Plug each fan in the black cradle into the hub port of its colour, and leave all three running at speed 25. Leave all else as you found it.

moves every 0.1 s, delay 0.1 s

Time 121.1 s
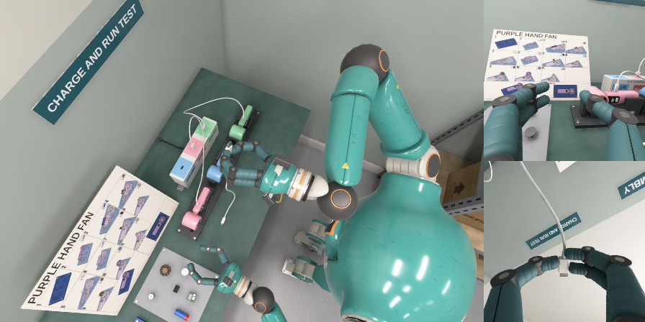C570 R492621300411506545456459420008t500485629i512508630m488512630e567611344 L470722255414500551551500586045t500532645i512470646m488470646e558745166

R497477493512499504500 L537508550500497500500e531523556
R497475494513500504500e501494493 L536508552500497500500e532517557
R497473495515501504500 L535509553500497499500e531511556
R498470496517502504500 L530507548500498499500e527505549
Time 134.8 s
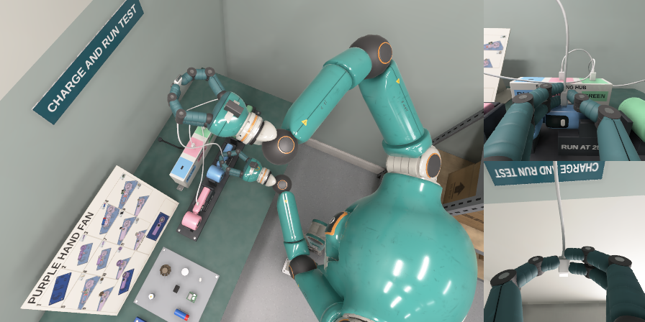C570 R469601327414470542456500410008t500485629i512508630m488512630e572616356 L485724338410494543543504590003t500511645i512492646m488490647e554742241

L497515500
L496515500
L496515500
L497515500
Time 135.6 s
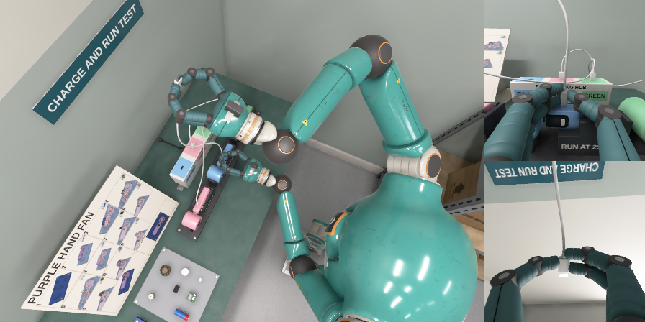C570 R469601327414470542456500410008t500485629i512508630m488512630e572616356 L485724338410494543543504590003t500511645i512492646m488490647e554743241

hold
L497515500
hold
hold
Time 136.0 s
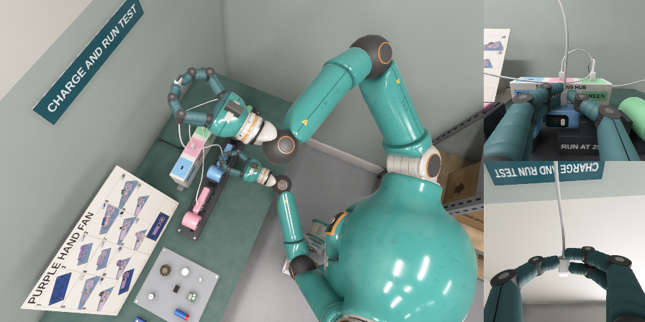C570 R469601327414470542456500410008t500485629i512508630m488512630e572616356 L485724338410494543543504590003t500511645i512492646m488490647e554742241

hold
hold
hold
L498515499
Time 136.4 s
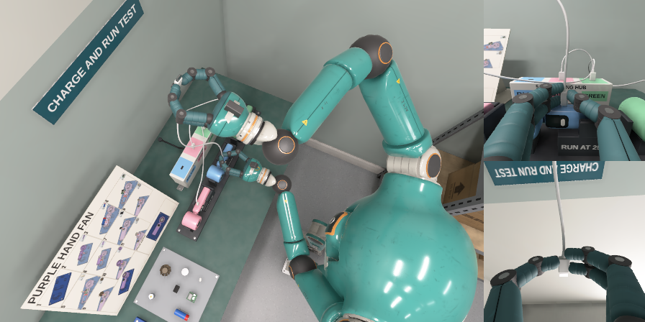C570 R469601327414470542456500410008t500485629i512508630m488512630e572616356 L485724338410494543543504590003t500511645i512492646m488490647e554742241

L498516499
L498517498
L497517499
L496517500
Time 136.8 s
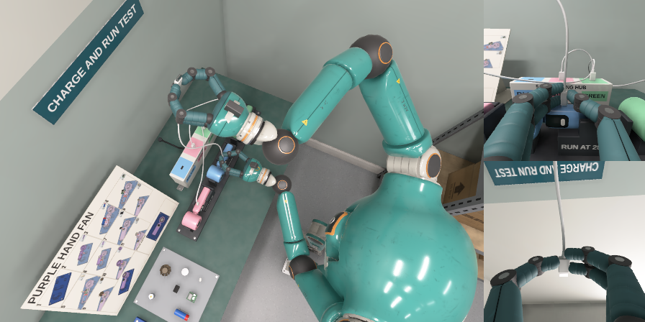C570 R469601327414470542456500410008t500485629i512508630m488512630e572616355 L485724338410493543543504590003t500511645i512492646m488490647e554742241

hold
hold
L498517498
L500517497
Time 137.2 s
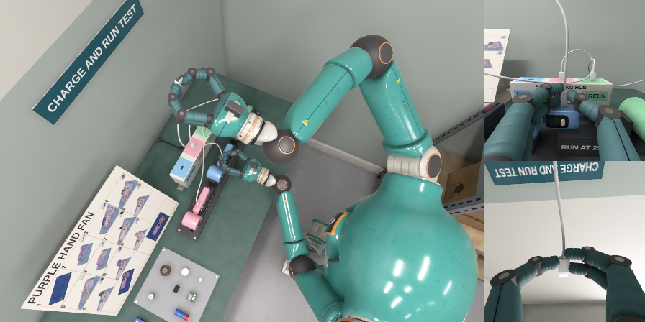C570 R469601327414470542456500410008t500485629i512508630m488512630e572616356 L485724338410493543543504590003t500511645i512492646m488490647e554742241

hold
hold
L498517499
L497517499
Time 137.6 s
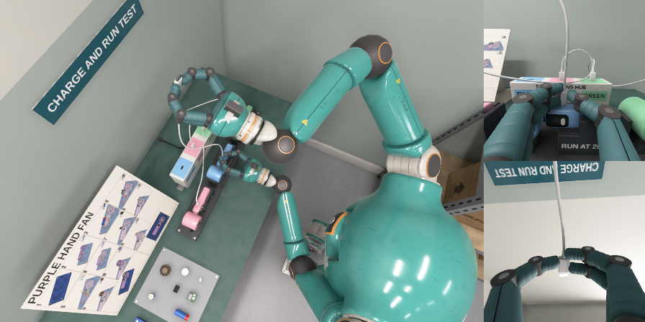C570 R469601327414470542456500410008t500485629i512508630m488512630e572616356 L485724338410493543543504590003t500511645i512492646m488490647e554743240

hold
hold
hold
hold
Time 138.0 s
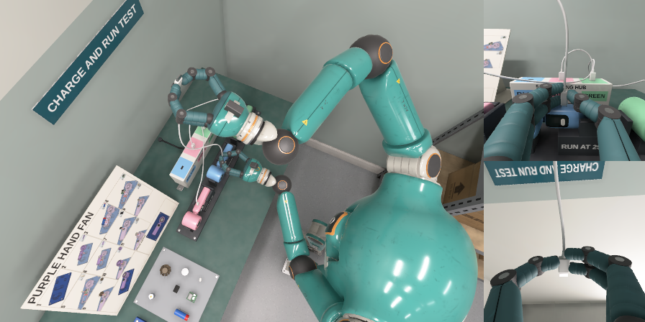C570 R469601327414470542456500410008t500485629i512508630m488512630e572616355 L485724338410493543543504590003t500511645i512492646m488490647e554743241

hold
hold
L497517499
L496517499
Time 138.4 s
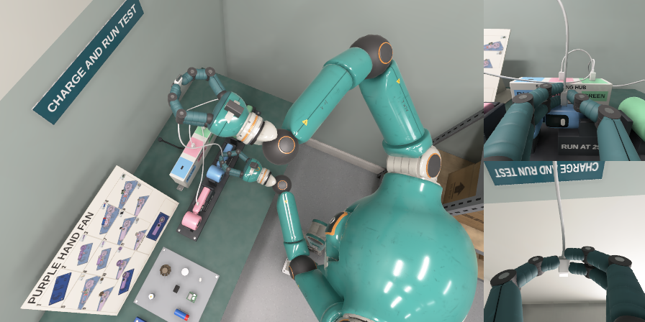C570 R469601327414470542456500410008t500485629i512508630m488512630e572616355 L485724338410493543543504590003t500511645i512492646m488490647e554742241

L496517499
L496517499
hold
L498517498
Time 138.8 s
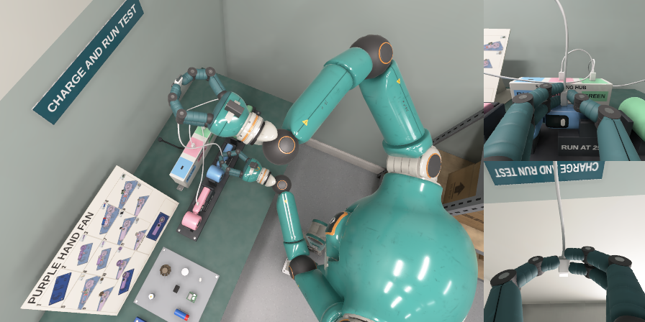C570 R470601327414470542456500410008t500485629i512508630m488512630e572616355 L485724338410493543543504590003t500511645i512492646m488490647e553742241

L499517497
L499517498
hold
hold
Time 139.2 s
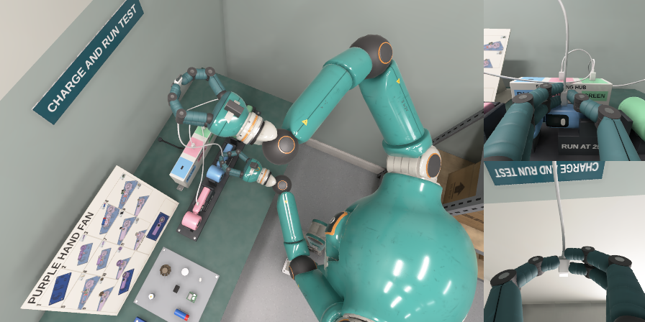C570 R469601327414470542456500410008t500485629i512508630m488512630e572616356 L485724338410493543543504590003t500511645i512492646m488490647e554743240

L497516499
hold
hold
hold
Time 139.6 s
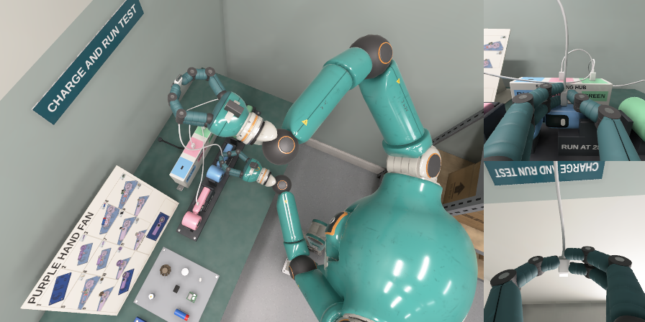C570 R469601327414470542456500410008t500485629i512508630m488512630e572616355 L485724338410493543543504590003t500511645i512492646m488490647e554743241

hold
hold
hold
L499509499t500475486i500518491m500521489
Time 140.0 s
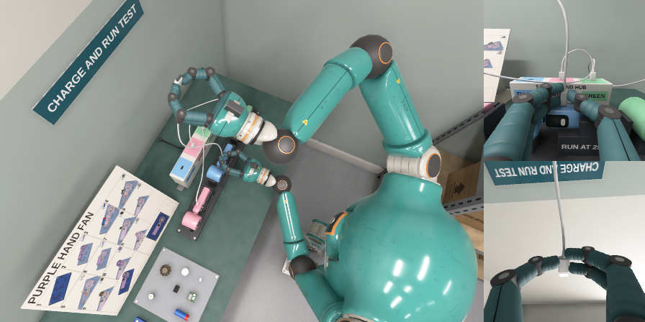C570 R469601327414470542456500410008t500485629i512508630m488512630e572616355 L485724338410494543543504590003t500511645i512492646m488490647e554743241

L500502500t500489494i500506496m500509495
L500501500t500505499i500492500m500494499
Lt500511501i500487501m500489500
Lt500513501i500486501m500488500
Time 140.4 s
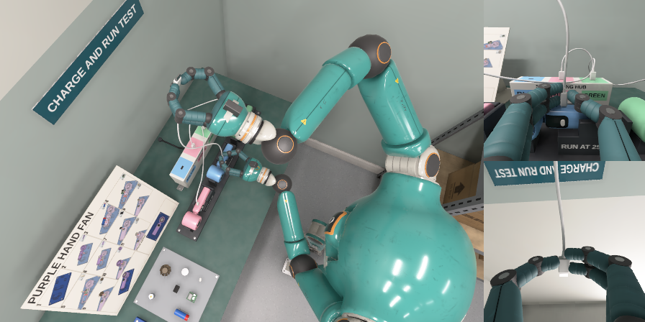C570 R469601327414470542456500410008t500485629i512508630m488512630e572616356 L485724338410496543543504590016t500517645i512484646m488484646e555743241

L500501499t500510501i500490501m500489500
L501500499t500504500i500496500m500491500
L502498499t500499500
L502498499t500499500i500501500
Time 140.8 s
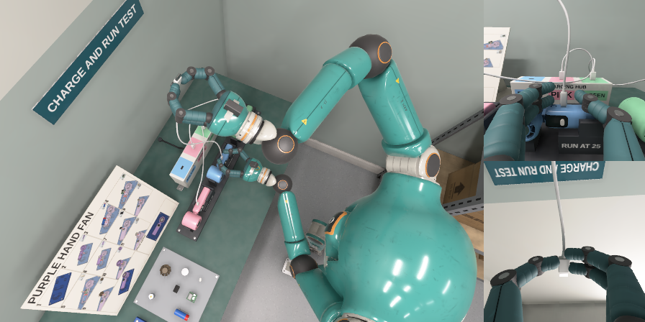C570 R469601327414470542456500410008t500485629i512508630m488512630e572616355 L486723337410496543543504590030t500523645i512478647m488475646e555743241

Lt500499500m500501500
Lm500504500
hold
hold
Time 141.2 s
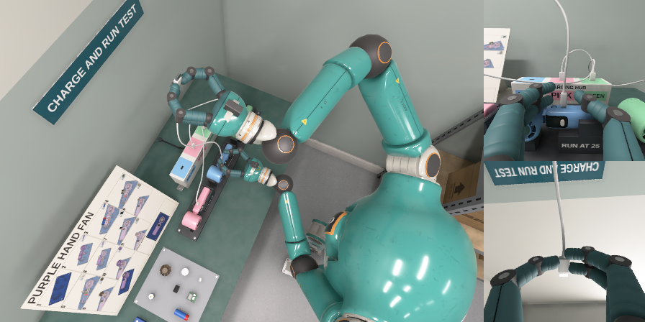C570 R469601327414470542456500410008t500485629i512508630m488512630e572616355 L486723337410496543543504590028t500523645i512479647m488477646e555743241

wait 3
L501501500
L501502500
hold
L500501500
hold
